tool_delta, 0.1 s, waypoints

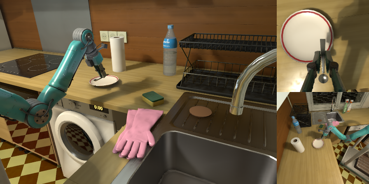R -209 354 1039, 22 92 34, 83 0 -55, 10. Camera 437, -2 41 91, 100 4 0

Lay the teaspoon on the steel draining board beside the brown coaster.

R499583500493499516490
